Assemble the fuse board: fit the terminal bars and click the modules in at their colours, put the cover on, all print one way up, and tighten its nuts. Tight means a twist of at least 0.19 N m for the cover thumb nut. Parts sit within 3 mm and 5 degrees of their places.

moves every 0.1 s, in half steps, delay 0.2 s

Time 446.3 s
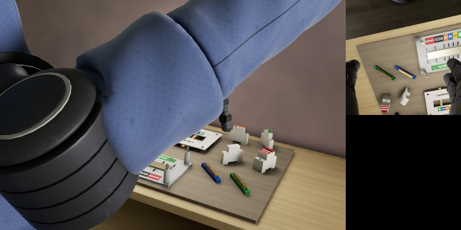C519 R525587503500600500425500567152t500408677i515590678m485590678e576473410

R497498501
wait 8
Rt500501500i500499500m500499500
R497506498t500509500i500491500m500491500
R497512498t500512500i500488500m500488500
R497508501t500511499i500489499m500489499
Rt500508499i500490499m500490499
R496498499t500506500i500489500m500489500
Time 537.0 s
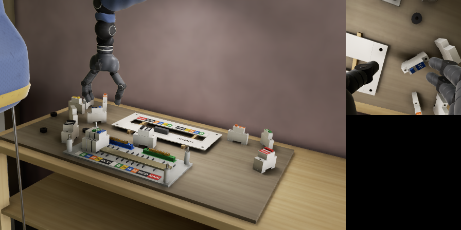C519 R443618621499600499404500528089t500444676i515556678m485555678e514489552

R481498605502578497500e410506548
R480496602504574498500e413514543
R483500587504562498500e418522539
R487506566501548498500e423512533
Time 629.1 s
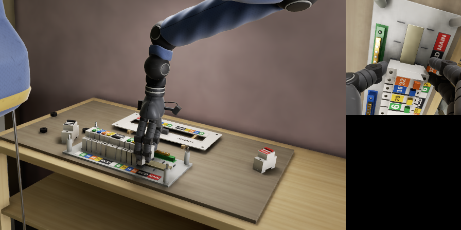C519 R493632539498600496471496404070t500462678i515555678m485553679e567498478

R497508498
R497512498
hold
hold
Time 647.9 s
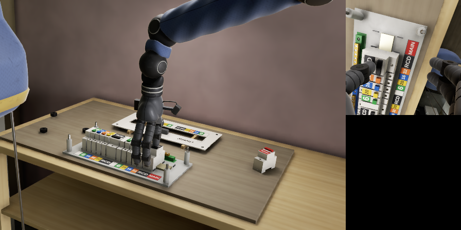C519 R493624521501600506472507404097t500438675i515557678m485557679e571493458

Rt500507503
hold
Rt500508503
R498530492t500509503
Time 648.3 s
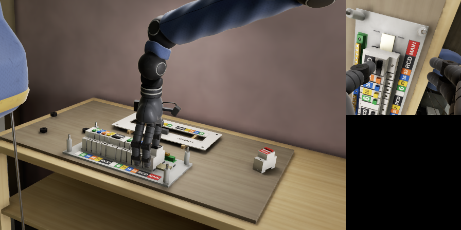C519 R493625521502600509472509404097t500438675i515557678m485557679e571494456

R498528489
R497528486t500510503
R496528488
R496528488t500512502
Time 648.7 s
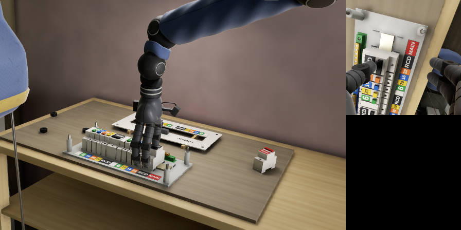C519 R493624520502600509472509404097t500438677i515557678m485557679e572494456

Rt500513502
Rt500515501
Rt500516501
R497526493t500517501
R499516497t500518501
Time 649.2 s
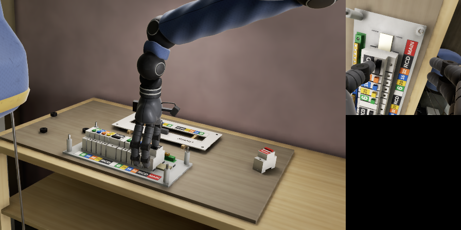C519 R493624520502600509472509404098t500436677i515557678m485557679e572494456

R502502504t500518500
R501488506t500518500e496480535
R499476504
R496480502t500509499
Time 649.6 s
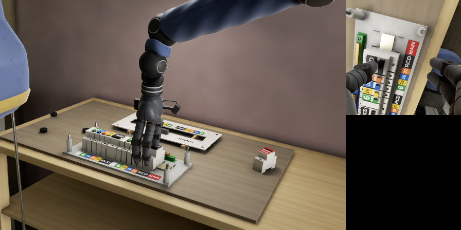C519 R493623521501600505472505404091t500444677i515557678m485557679e571494458

Rt500499500
Rt500489500
Rt500487500
hold
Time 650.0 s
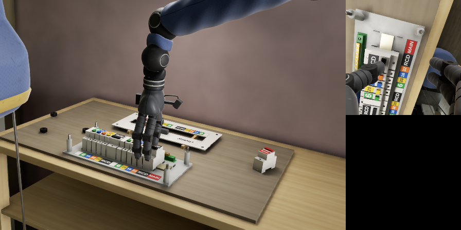C519 R493621521500600500472500404081t500453677i515557678m485557679e571490461

R498496499t500498500i500497500m500497500
R503492502500508500500t500501500
R512488503500516500500
R527490506500534500500
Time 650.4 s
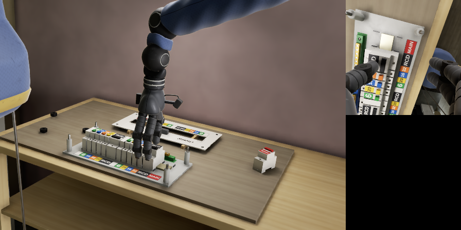C519 R494620521500600500471499404091t500443677i515556678m485556678e571490462

R544496513500554500500
R559500516500568500500e504498457
R565498517498576499500
R567496518499578497500
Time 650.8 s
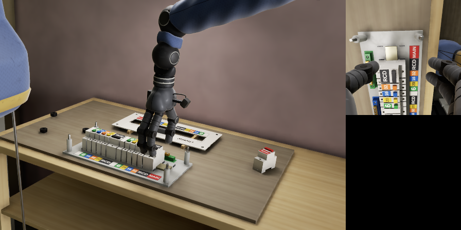C519 R502619524499600500443499418088t500444677i515555678m485555679e572490456

R567498518501578498500
R567498518501580498500
R567498518501580498500e501500474
R567498518499578497500
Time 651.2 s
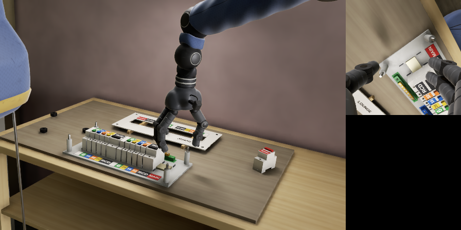C519 R516619528499600499409499458088t500444677i515555678m485555679e572490447

R569496519499578497500
R568498517501578498500
R568498517501580498500
R567498518501580498500e499500494
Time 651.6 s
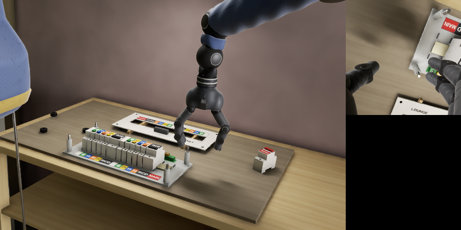C519 R533619532499600499403499526088t500444677i515555678m485555679e573490443

R569498519499578497500e501498498
R567496518499578497500e501500498
R567496518501580498500
R567496518501580498500
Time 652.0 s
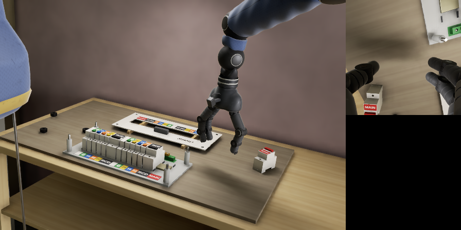C519 R549619537499600499436500577088t500444677i515555678m485555679e573491441

R568496517499578497500
R567498518499578497500e501506513
R566496520501580498500e500500514
R566496520501578498500
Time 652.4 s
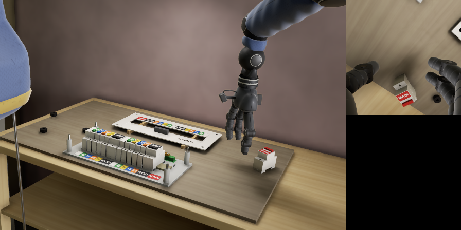C519 R563619540499600499485501599088t500444677i515555678m485555679e573492441

R567496518501576498500
R562496515501572498500
R554498512499564497500
R535502509499544497500
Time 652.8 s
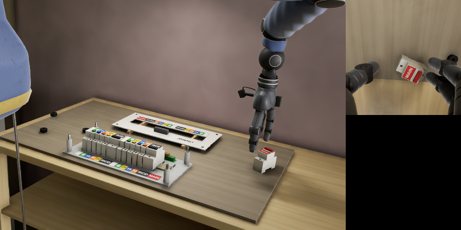C519 R581619545499600500550501586088t500444677i515555678m485555679e573493444

R518508505501526498500e501504517
R506506502501512498500
hold
hold
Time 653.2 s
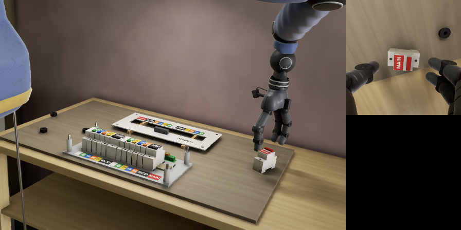C519 R588621547499600500574501567088t500444677i515555678m485555679e572494448

hold
R496506499
R496520499500498500500
R497536498
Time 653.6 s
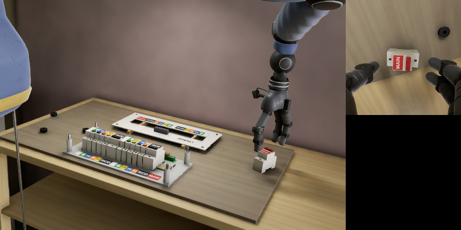C519 R588621547499600500574501567088t500444677i515555678m485555679e572494448

R497546498
R497544498
R498536499
R498522499
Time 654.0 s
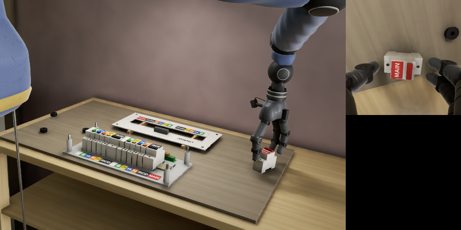C519 R588631547499600499573501568088t500444677i515555678m485555679e572497450

R497510498
R497502498
hold
hold
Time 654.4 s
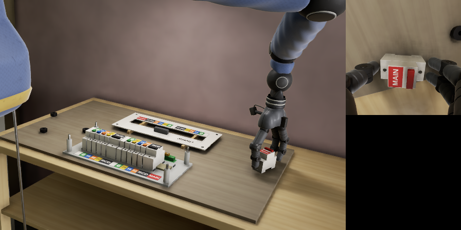C519 R588636547499600500573501568088t500444677i515555678m485555679e572500452

Rt500503500i500496500m500496500
Rt500504500i500495500
Ri500495500m500495500
Rt500504500i500495500m500495500
Rt500504499i500495498m500495499
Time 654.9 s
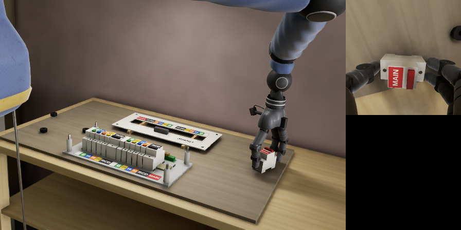C519 R588636547499600500573501568082t500447677i515551678m485552679e572500452

Rt500504499i500495497m500495497
Rt500505496i500495494m500495494
Rt500505500i500496500m500496500
Rt500517499i500489501m500489501
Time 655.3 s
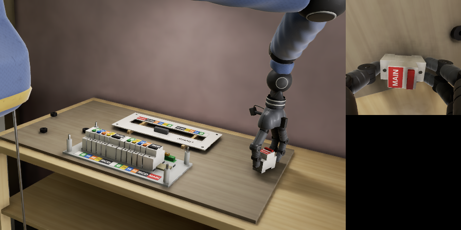C519 R588636547499600500573501568074t500450676i515546676m485546677e572500452

Rt500528496i500480499m500481500
Rt500531493i500476496m500476496
Rt500531493i500475493m500475493
hold
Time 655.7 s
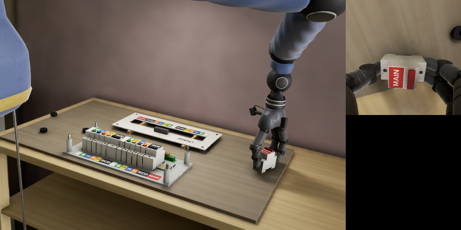C519 R588636547499600500573501568070t500453676i515545677m485545677e572500451

Rm500476494
Ri500477494m500477494
hold
hold
R496494499
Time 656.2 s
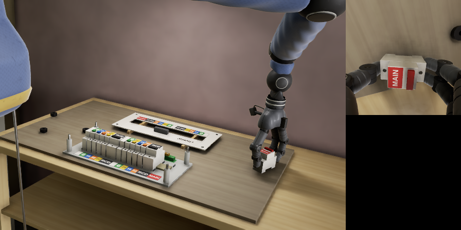C519 R588636547499600500573501568070t500452676i515545676m485545676e572500452

hold
R498494499
hold
hold
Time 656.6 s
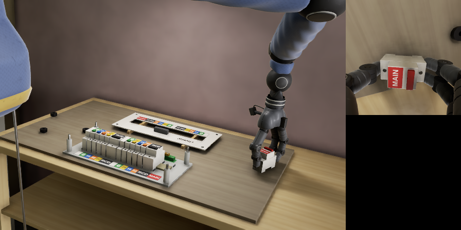C519 R588636547499600500573501568070t500453676i515545676m485545676e572500452

hold
R497492498
R497488498
R496482499
R496474499e499488502
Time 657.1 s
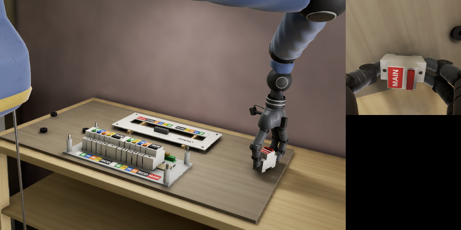C519 R588635547499600500573501568070t500453676i515545676m485545676e572500451

R492454497500494500500
R483438496500482500500
R465432491500460500500
R451432487500440500500
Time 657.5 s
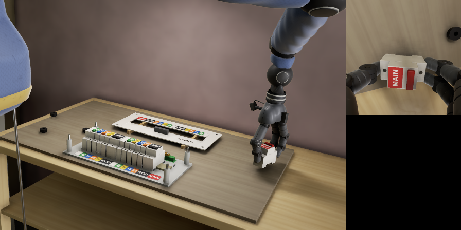C519 R588630547499600500572501569070t500453676i515545676m485545676e572497450

R441446484500428500500
R435460486497422501500e502480489
R435476486497420501500e501486496
R437486487499420502500e500492493
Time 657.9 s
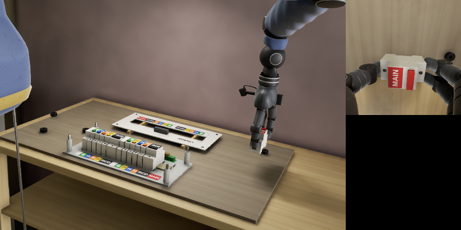C519 R578617545500600501538499593070t500453676i515545676m485545676e573492443

R435492486499422502500e501494496
R433494484499422502500e499498502
R433496484499420502500e500498500
R435498483500420500500
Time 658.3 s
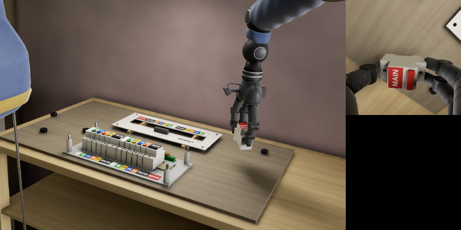C519 R564614542500600500477500597070t500453676i515545676m485545676e573489441

R436496484500422500500
R436496484499422502500e499496504
R435496486499420502500e500494507
R433496484500420500500e499498504
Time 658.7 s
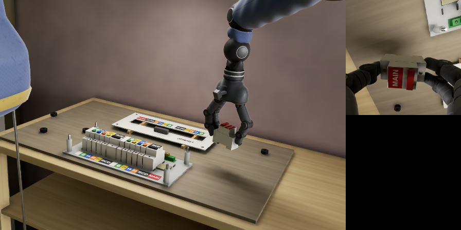C519 R550614538501600500425500566070t500453676i515545676m485545676e573489440

R435496483500422500500e499500504
R436496484499422502500e500502507
R433496484499420502500e501498510
R435498483500422500500e499498512
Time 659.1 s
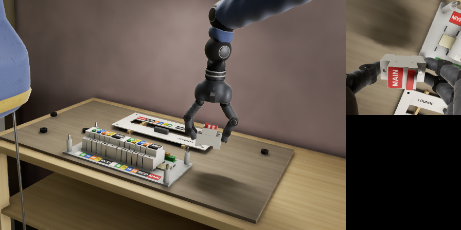C519 R538614535501600500402501518070t500453676i515545676m485545676e573488442

R436496484500422500500e499496516
R435500486499422502500
R436514484499424502500
R441528484500428500500
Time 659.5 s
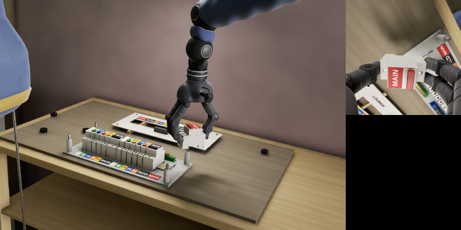C519 R523614532501600500412501452070t500453676i515545676m485545676e572487446

R455538489500444500500
R469546492500464500500e497516522
R484538494502482501500
R493520496
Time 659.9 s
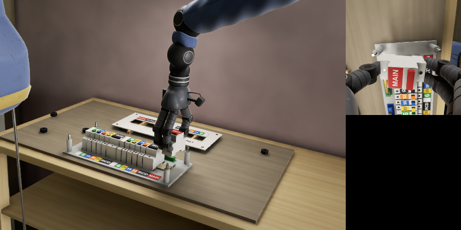C519 R510620529500600500448500414070t500453676i515545676m485545676e572490453

R498506496
R498500499500500500500
R497496501
hold
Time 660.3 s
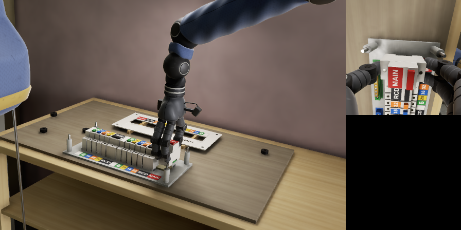C519 R509626528500600501456501410070t500453676i515545676m485545676e572492455

R494496501
R486496503
R479500506503500499500
R482518505
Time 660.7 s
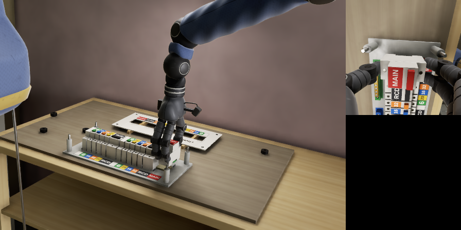C519 R509627528500600501456500410070t500453676i515545676m485545676e572492455

R486534503
R493528500
R496514499
R497506498t500531492i500477495m500477496
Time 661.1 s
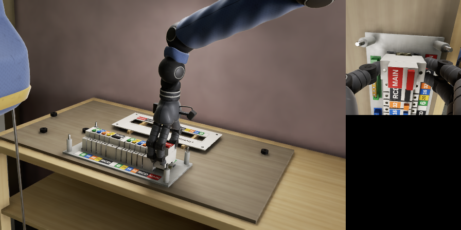C519 R505631530500600502456501410070t500453676i515545676m485545676e571494460

R498506499
R498508499e499500502
R498514499
R498518499
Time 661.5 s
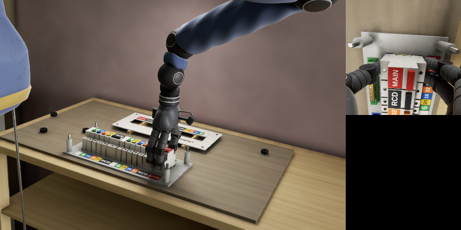C519 R505634530500600502456501410070t500453676i515545676m485545676e571496460

R498522499
R498524499
hold
hold
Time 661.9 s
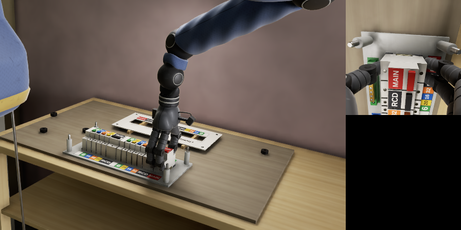C519 R505635530500600502456502410070t500453675i515545675m485545676e571496461

R498508496t500522496i500482497m500482497
R498498496t500508499i500493499m500493499
R497496498t500499501i500501501m500501501
R495494497t500498501i500502503m500502502
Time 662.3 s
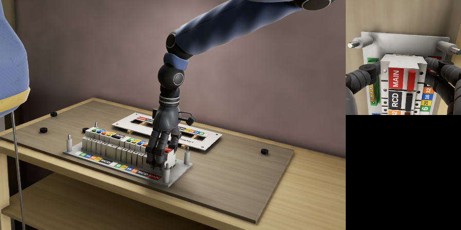C519 R505634530500600502456501410070t500453675i515546675m485546676e571496461

R494486494t500497501i500503503m500503502
R494482494t500497501i500503502m500503501
R494486494t500493500i500506500m500506500
Rt500494500i500505500m500505500
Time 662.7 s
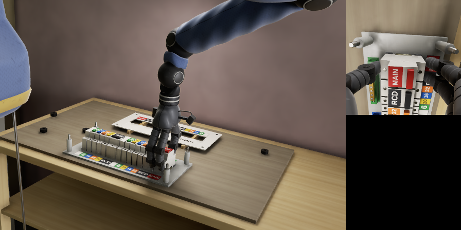C519 R505633530500600502456501410076t500450676i515549677m485549678e571495460

Rt500495500
Rt500499500
Rt500501500
hold
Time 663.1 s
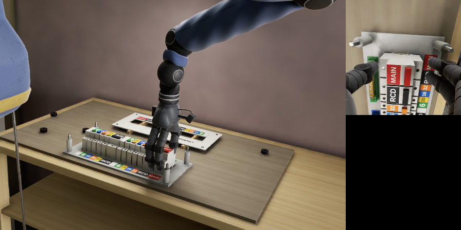C519 R505632529500600502456501410089t500442677i515554678m485554678e571495459

R497498501
Rt500501500
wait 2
R497488498
R498474499
R498452503501502498500
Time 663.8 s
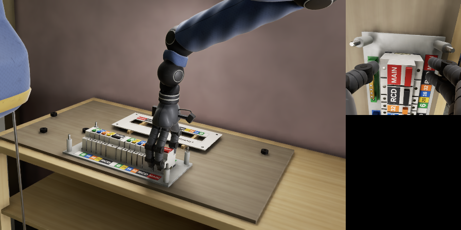C519 R505632529500600502456501410088t500444677i515554678m485554678e571495460

R496436509501508498500e501470491
R492440540498526499500
R492454577497546501500
R492476603497558501500
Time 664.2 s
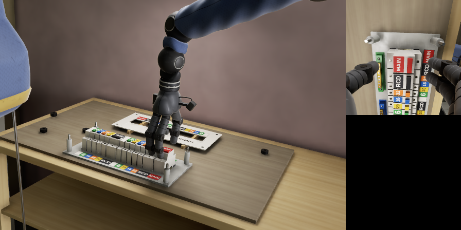C519 R505621531500600502451502413088t500444677i515554678m485554678e571490458

R492492610498564499500e478496591
R489498610500566500500e474496593
R489496606500566500500e472504585
R490494609502566501500e470506581
